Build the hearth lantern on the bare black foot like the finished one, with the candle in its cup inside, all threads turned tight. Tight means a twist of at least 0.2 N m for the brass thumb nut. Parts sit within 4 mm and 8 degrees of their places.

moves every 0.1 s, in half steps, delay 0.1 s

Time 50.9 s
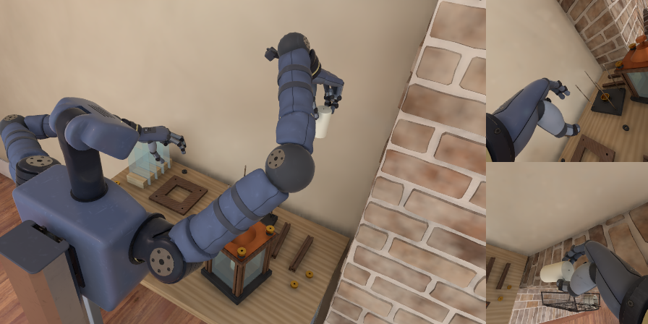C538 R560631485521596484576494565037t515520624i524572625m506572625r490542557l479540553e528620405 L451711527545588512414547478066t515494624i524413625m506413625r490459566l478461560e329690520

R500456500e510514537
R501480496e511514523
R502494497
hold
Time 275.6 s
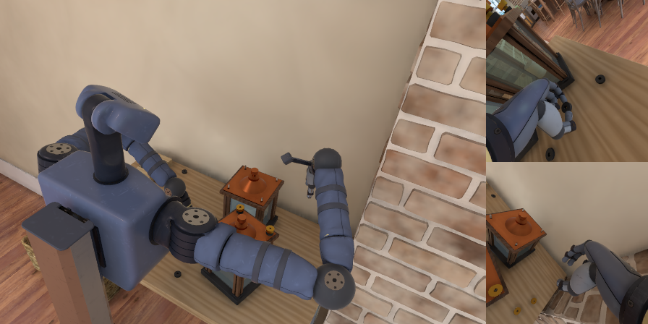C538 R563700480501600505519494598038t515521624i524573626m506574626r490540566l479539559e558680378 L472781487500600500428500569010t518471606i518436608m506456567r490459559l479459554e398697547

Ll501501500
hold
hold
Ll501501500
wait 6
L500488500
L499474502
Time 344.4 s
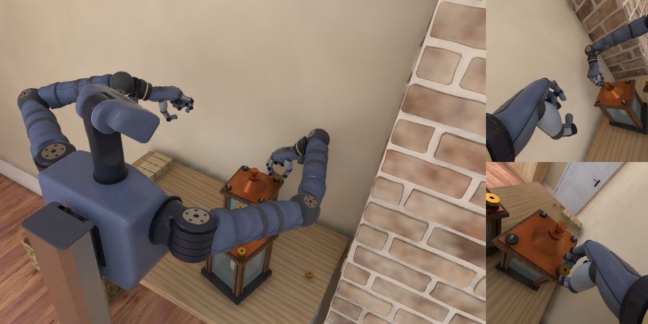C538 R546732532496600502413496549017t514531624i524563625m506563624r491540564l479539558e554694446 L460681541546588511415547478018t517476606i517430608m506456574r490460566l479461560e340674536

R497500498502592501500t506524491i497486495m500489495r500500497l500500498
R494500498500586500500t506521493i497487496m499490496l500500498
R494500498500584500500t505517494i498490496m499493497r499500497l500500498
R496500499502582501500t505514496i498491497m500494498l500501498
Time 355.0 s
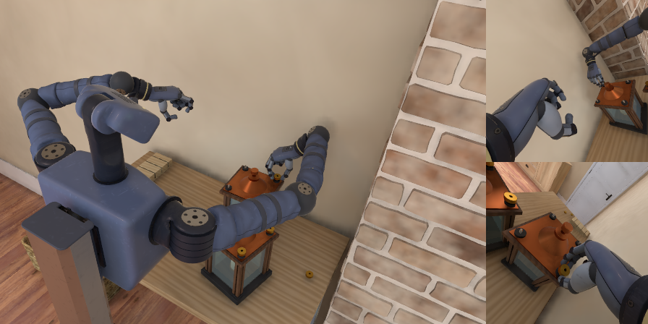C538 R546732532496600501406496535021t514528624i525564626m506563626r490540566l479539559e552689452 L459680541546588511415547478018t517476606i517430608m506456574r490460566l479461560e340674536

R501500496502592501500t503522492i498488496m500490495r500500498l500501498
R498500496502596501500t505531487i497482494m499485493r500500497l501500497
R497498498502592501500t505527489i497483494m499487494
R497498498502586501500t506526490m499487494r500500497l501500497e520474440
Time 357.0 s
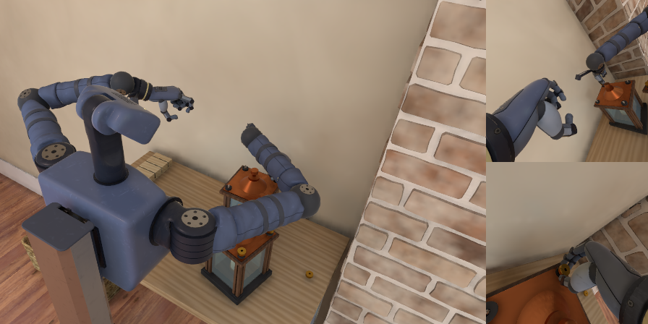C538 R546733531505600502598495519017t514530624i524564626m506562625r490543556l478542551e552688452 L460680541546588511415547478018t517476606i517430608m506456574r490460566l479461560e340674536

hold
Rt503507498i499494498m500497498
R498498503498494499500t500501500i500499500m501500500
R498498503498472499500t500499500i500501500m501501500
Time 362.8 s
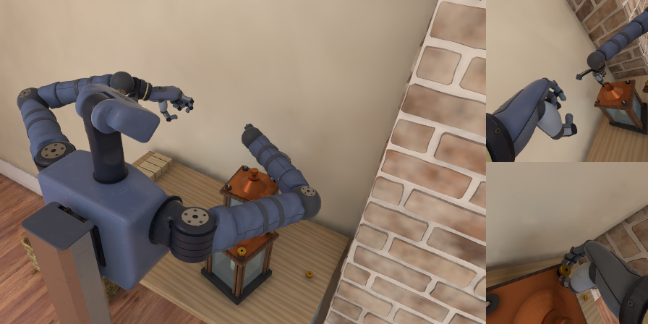C538 R545732532505600502595495531022t513529624i523567626m506566624r490543556l478542551e553689450 L460680541546588511415547478018t517476606i517430608m506456574r490460566l479461560e340674536

R502500497500402500500t501495500m500505501r500499504l500498504e535492419
R502500497500398500500t501496500m501503501r500498508l501497504
R502498497500402500500m501500501r500499506l501499505
R503498500500412500500t501499500e512488457
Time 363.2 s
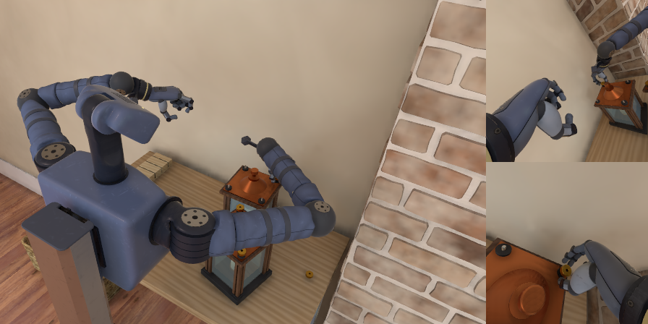C538 R545732532503600504553495585032t514524624i523571626m506572625r490541560l478540554e560688434 L459680541546588511415547478018t517476606i517430608m506456574r490460566l479461560e340674536

R504500501502418501500r500500502l500500502
R504500501502422501500r500500502l500500502
R504500501500424500500
R504500501500424500500r500500502l500500502
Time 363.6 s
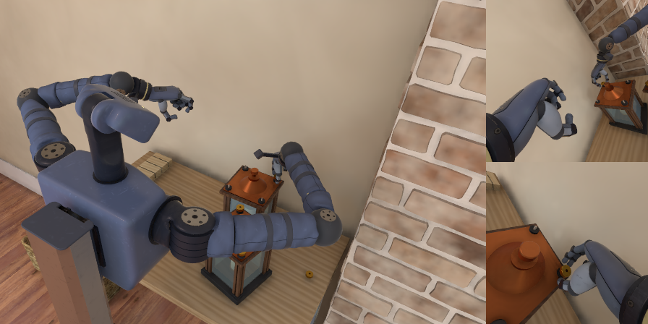C538 R545732532499600505485495599033t515523624i523571626m507570625r490540565l479539558e562687428 L459680541546588511415547478018t517476606i517430608m506456574r490460566l479461560e340674536

R503500502500420500500
R500500503500414500500
R500500503500408500500
R500500503500402500500
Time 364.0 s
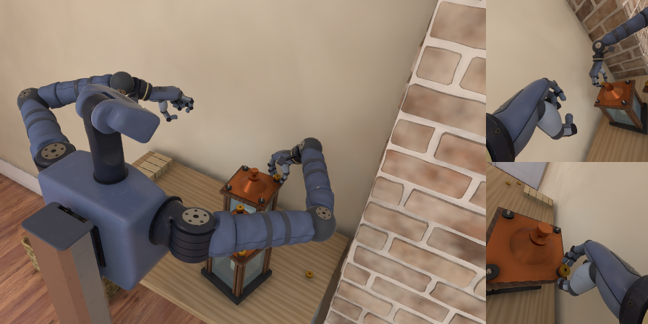C538 R546732532496600503431495572033t515523624i523571626m507570625r490540566l478539559e558691440 L460680541546588511415547478018t517476606i517430608m506456574r490460566l479461560e340674536

R499500502500410500500
R499498502501426498500
R500498500500454497500
R500498497498482499500
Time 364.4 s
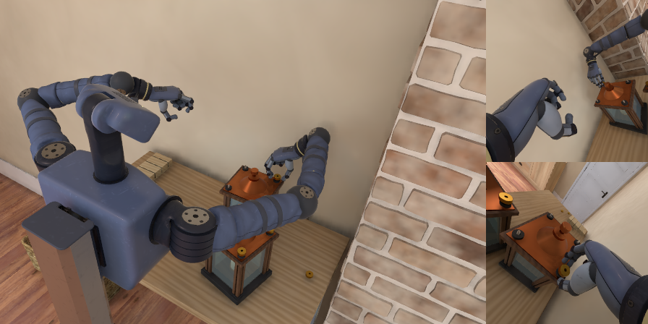C538 R546732533494600502402494519033t515523624i523571626m507570625r490540566l478539559e548689458 L460681542546588511415547478018t517476606i517430608m506456574r490460566l479461560e340674536

hold
hold
hold
hold
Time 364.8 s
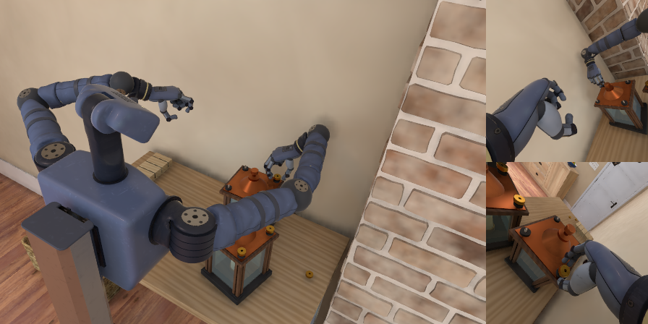C538 R546732532494600501401494516033t515523624i523571626m507570625r490540566l478539559e548689459 L460680541546588511415547478018t517476606i517430608m506456574r490460566l479461560e340674536

Rt500504501i500494500m500494500
R502500501501502498500
Rt500505500i500494500m500494500
R501500498500506500500t500506500i500496500m500496500
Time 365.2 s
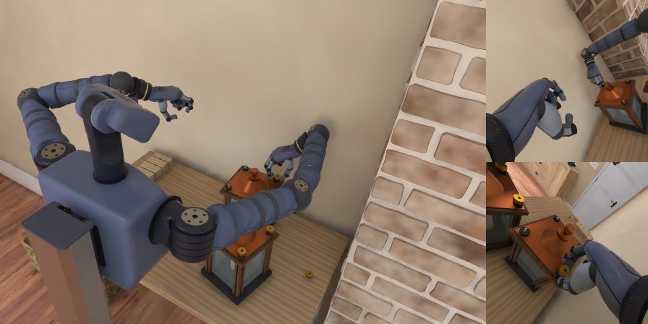C538 R546732532495600501401495516026t515525625i523566626m507566626r490540566l478539559e548689459 L459680541546588511415547478018t517476606i517430608m506456574r490460566l479461560e340674536

R500500500500526500500t501509497i500495498m499496498r500500499
R501502498500550500500t502518494i499491497m499492496r500500497l501500498e540510435
R500502497500574500500t503524491i498488496m499490495
R498500496502592501500r500500497l501501497
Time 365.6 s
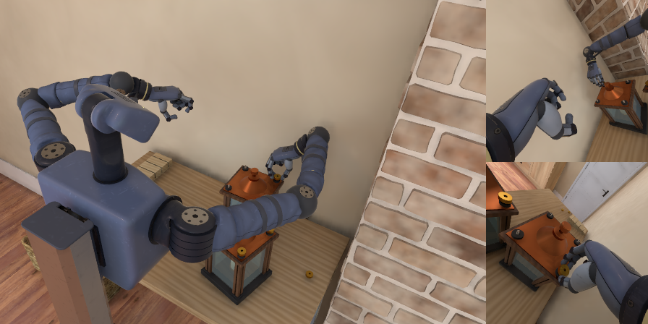C538 R546732532496600502407496535019t514529624i524564625m506562624r490540565l479539559e552690451 L459681542546588511415547478018t517476606i517430608m506456574r490460566l479461560e340674536

R497498498502596501500t505527490i497485495m500489496r500500497
R497498498502592501500t505526490m500490496l500500498e528482421
R496500499502586501500t505524491r500500497l500500498
R496500499502580501500t505522492i498487495m500491496l500500498
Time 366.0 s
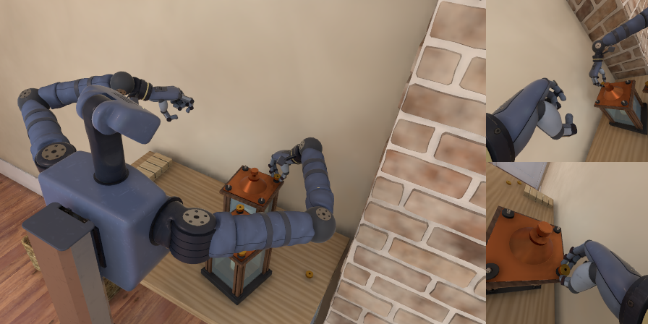C538 R546732532498600504458495590017t513531624i524564625m506562624r491540561l479540555e561689429 L460680541546588511415547478018t517476606i517430608m506456574r490460566l479461560e340674536

R494500501500576500500t506520493i498488496m500493497r500500497l500501498
R494500501500576500500t506518494i499490496l500501498e500498500
R494500501500578500500t507517494i499491497m500494497r499501497l500501498
R494500501500584500500t507516495l500501498
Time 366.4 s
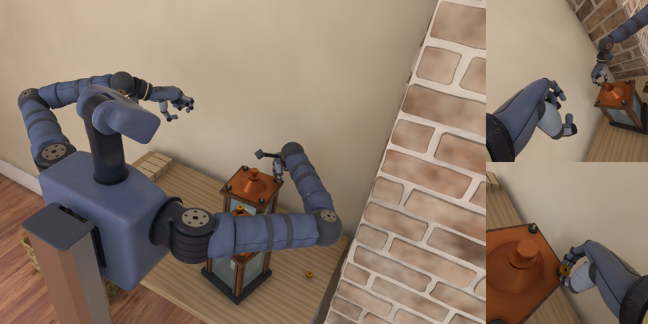C538 R546733532501600505514495599017t512531623i524564625m506562624r491540558l479541553e562687428 L460680541546588511415547478018t517476606i517430608m506456574r490460566l479461560e340674536

R493500502498594499500t507517495i498490497
R495500504498602499500t507521493i497487496m499491496r500501499e477500575
R494500505498604499500t507522492i497486496m499490496r500502499
R495498506498596499500
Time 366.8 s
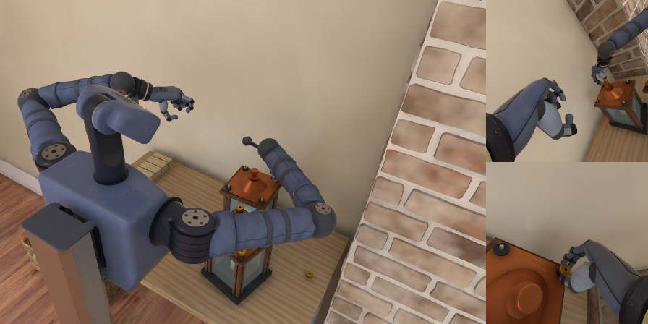C538 R546733531503600504568495573017t513531623i524564625m506562624r490541556l478542551e559688437 L460680541546588511415547478018t517476606i517430608m506456574r490460566l479461560e340674536

R496498505498580499500t507523492
R496498505498556499500e470500555
R498498503498528499500t507521492m500492497
Rt507520493i498487495
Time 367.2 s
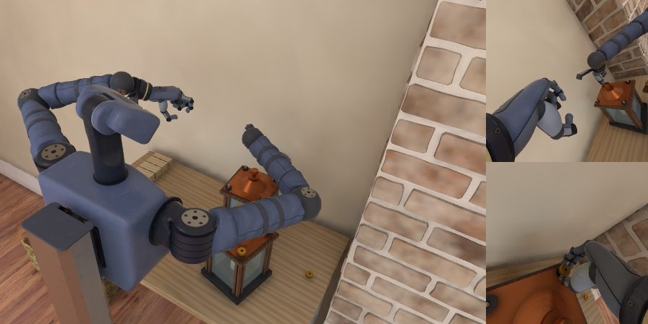C538 R545733532505600502598495521017t513531624i524564625m505562624r490543556l478542551e552689452 L460680541546588511415547478018t517476606i517430608m506456574r490460566l479461560e340674536

Rt507519494i498488496m500493498
Rt507518494
Rt504510497i499493498m500496498
R496500505498498499500t500501500i500499500m500500499
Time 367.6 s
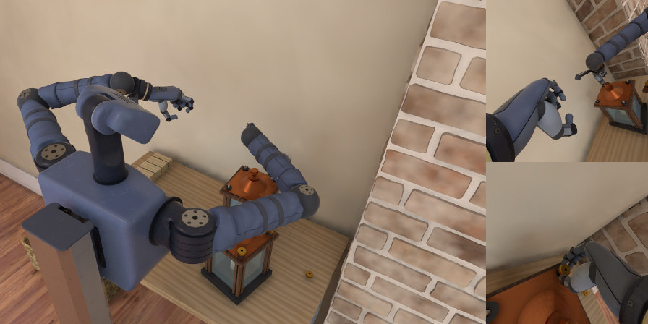C538 R545733532505600502598495519017t514531624i524564625m505562625r490543556l478542551e552689453 L460680541546588511415547478018t517476606i517430608m506456574r490460566l479461560e340674536

R496500505498486499500t499499500i500501500m500502500
R498500503498464499500t500498500i500503500m500503500
R499500502500438500500t500497500i500504500m500503500
R500500500499416502500t501494500i500505500m500505500r500499502l500499501e535492429
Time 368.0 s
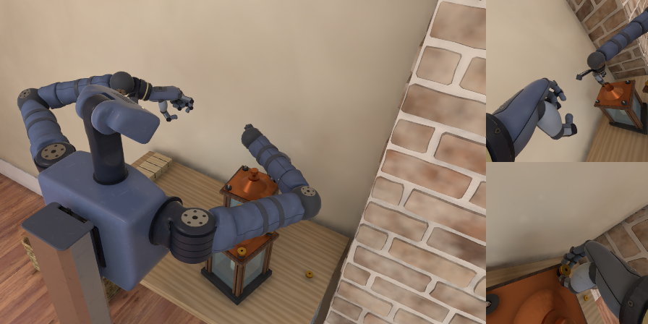C538 R545733532505600502595495531022t513529624i524566625m505565625r490543556l478542551e553689450 L460680541546588511415547478018t517476606i517430608m506456574r490460566l479461560e340674536

R501500498499402502500i500503500m501505500r500498504l501498503
R502498497500398500500r500499503l501498505
R504498498501402498500t501499501m501501501r500499506l500499503
R503498500503412500500l500499502e514486451
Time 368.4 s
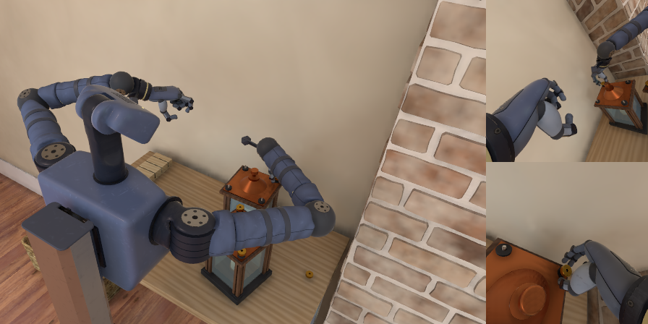C538 R545733532503600504553496585032t514524624i524570625m506571625r490541559l479540554e560688434 L459680541546588511415547478018t517476606i517430608m506456574r490460566l479461560e340674536

R504500501502418501500t501500500r500499504l500500502
R504498501500422500500r500500502
R504500501500424500500r500500502
R504500501500424500500r500500502l500500502
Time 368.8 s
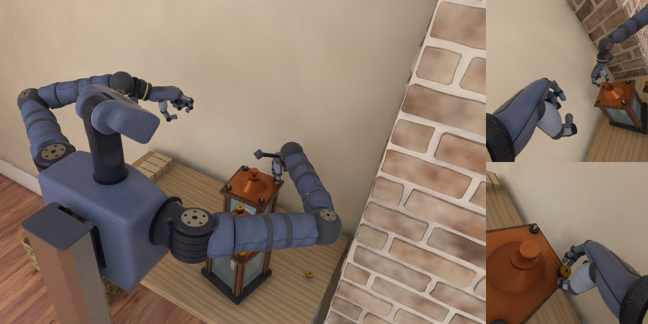C538 R545733532500600505492495600032t515523624i524570625m506570626r490540564l478539557e562687427 L459680541546588511415547478018t517476606i517430608m506456574r490460566l479461560e340674536

R503500502500420500500e486528542
R500500503500414500500
R499502502500408500500l501500501
R500500503500402500500
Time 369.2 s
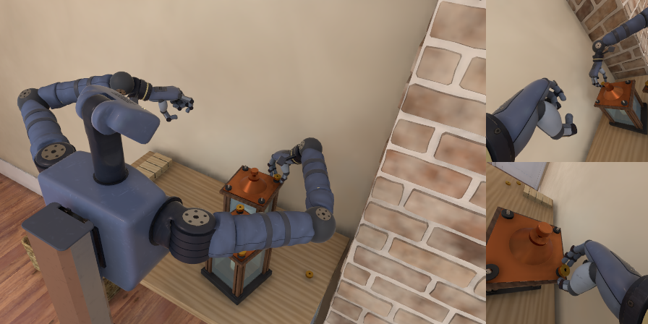C538 R546733532497600504437495578032t515523624i524570625m506570626r490540566l478539559e559691436 L460680541546588511415547478018t517476606i517430608m506456574r490460566l479461560e340674536

R500498503500410500500
R499498502501426498500
R498498499500454497500
R500498497498482499500
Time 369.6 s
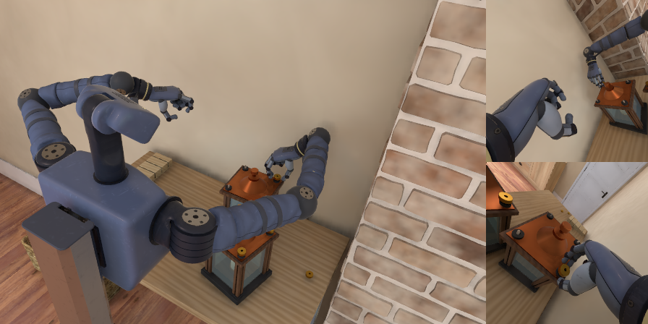C538 R546732533494600502402494519032t515523624i524570625m506570626r490540566l479539559e548690458 L459681542546588511415547478018t517476606i517430608m506456574r490460566l479461560e340674536

hold
hold
hold
hold
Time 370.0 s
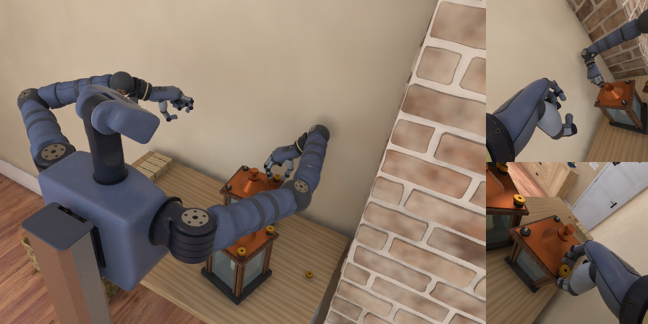C538 R546732532494600501401494516032t515523624i524570625m506570626r490540566l479539559e547690459 L460680541546588511415547478018t517476606i517430608m506456574r490460566l479461560e340674536

Rt500504501i500495500m500494500
R502500501501502498500
Rt500504500i500495500m500494500
R501500498500506500500t500506500i500495500m500496500
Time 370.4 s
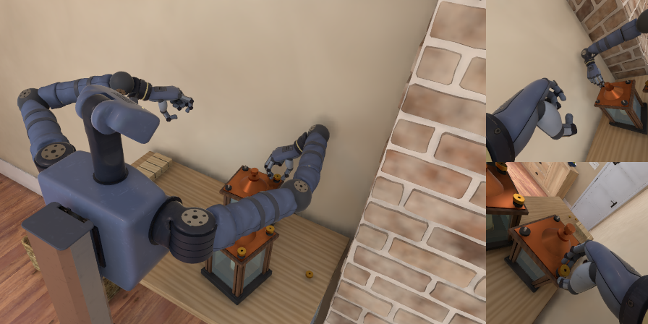C538 R546732532495600501401495516026t515526625i524567625m506566626r490540566l479539559e548690459 L459680541546588511415547478018t517476606i517430608m506456574r490460566l479461560e340674536

R498500499500526500500t501511497i499495499m500495498r500500499
R498500499500550500500t502522493i498490497m500489495r500500497l500500498
R500500497500574500500t504530488i497486495m499487493e548510411
R500500497502592501500t504525491i498488496m499490496r500500497l501500497
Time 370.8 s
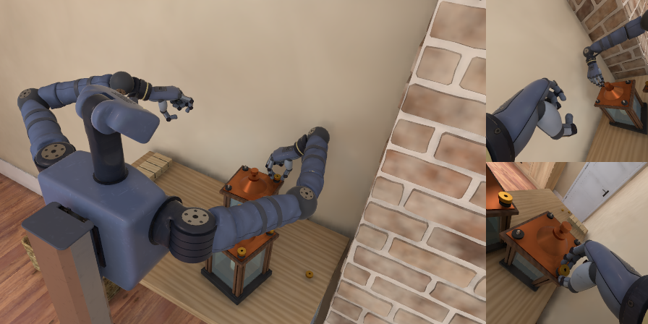C538 R546733532496600502407496535019t514529624i524564625m506562625r490540565l479539559e552692451 L459680541546588511415547478018t517476606i517430608m506456574r490460566l479461560e340674536

R497500498502596501500m500489496r500500497
R496498499502592501500t503521493m500490496r500500497l501501498
R496500499502586501500t503519494i498489497m500491497r500500497l500500498
R494500501502582501500t503517495i498491497m500492497r500500497l500500498e512478464
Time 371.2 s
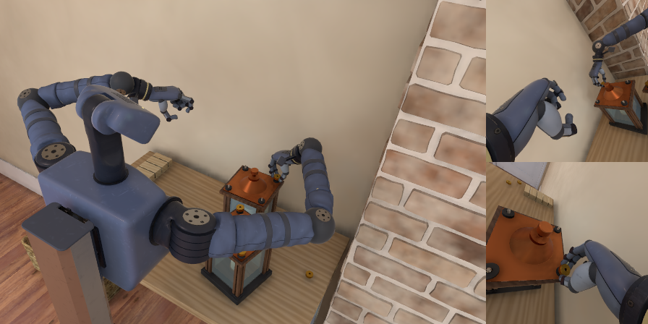C538 R546733532498600504450496587017t514530624i524564625m506562625r490540561l479540556e560692432 L460680541546588511415547478018t517476606i517430608m506456574r490460566l479461560e340674536

R494500501500580500500t504514496i498493498m500494498l500500498
R496500502500580500500t504512497i499494498r500501497l500501498
R496500502500582500500t505511497m500495498l500501498
R496500502500588500500t505510497
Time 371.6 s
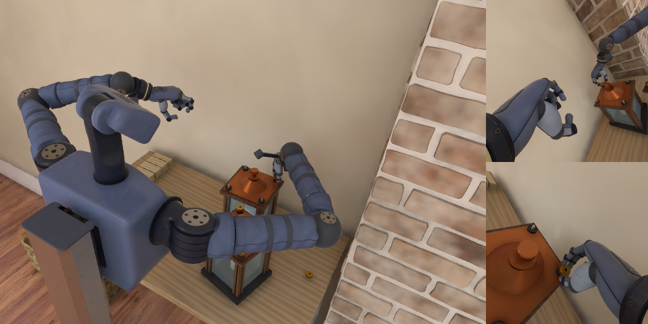C538 R546733532501600505509495599018t513530624i524564625m506562625r490540558l479540553e562688427 L460680541546588511415547478018t517476606i517430608m506456574r490460566l479461560e340674536

R495500504500596500500r499501499l500501499
R495500504498602499500t504512497m500494498l500501499
R495500504498604499500t504516496i498492498m500493497r499502499
R496500505498594499500t505518495i498491498m500492497
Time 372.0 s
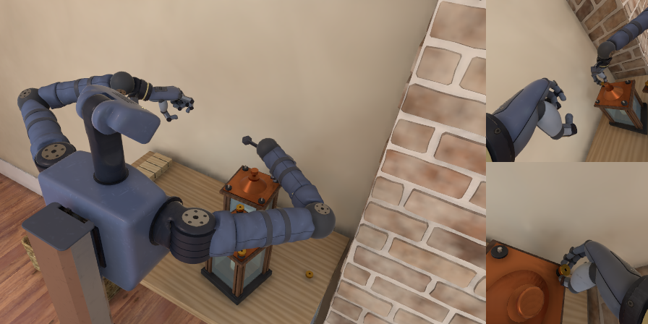C538 R546733532503600504577495563018t514530624i524564625m506563625r490542557l478542551e557690443 L460680541546588511415547478018t517476606i517430608m506456574r490460566l479461560e340674536

R496500505498576499500i498490497e461500576
R496500505498550499500i498491497
R498500503498522499500t506515495i498492497m500493497
Rt506514496i499493498m500494498
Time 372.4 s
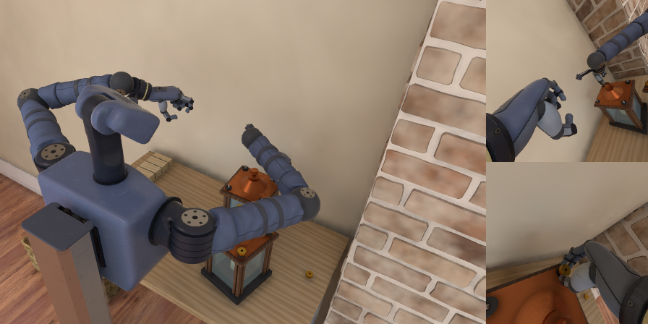C538 R546733532505600502598495520018t513530624i524564625m506563625r490543556l478542551e552690452 L460680541546588511415547478018t517476606i517430608m506456574r490460566l479461560e340674536

Rt505513497
Ri499492498
Rt502506499i499496499m500497499
Rt500500499i499500500m500500499
R498500503497484500500t500498500i499502500m500502500
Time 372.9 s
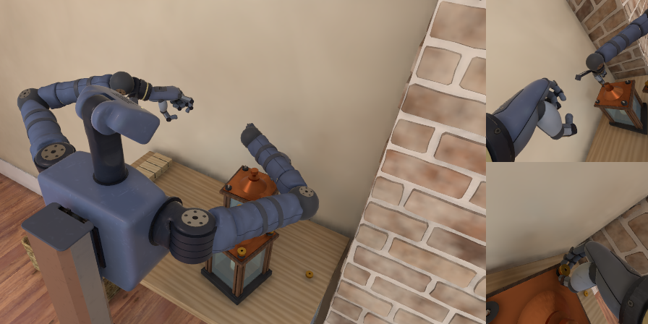C538 R546733532505600502598495520020t514529624i524564626m506563625r490543556l478542551e552690453 L460680541546588511415547478018t517476606i517430608m506456574r490460566l479461560e340674536

R498500503497458500500t500497500i500503500m500503500
R499500502500432500500t500496500i500504500m500503500
R500500500500412500500t501495500i500505500m500506500r500499502l500499502
R502498497500402500500m501505500r500499504l501498503e535494416
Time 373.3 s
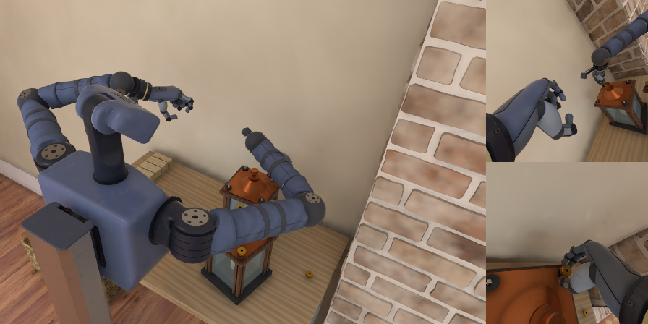C538 R545733532504600503578495562028t514525624i524569626m505568625r490542556l478542551e557690442 L459680541546588511415547478018t517476606i517430608m506456574r490460566l479461560e340674536

R502498497500398500500i500502500m501503500l501498505
R502500497500402500500r500499506l500499503
R503500500500412500500e513484455
R504500501502420501500r500499505l500500502
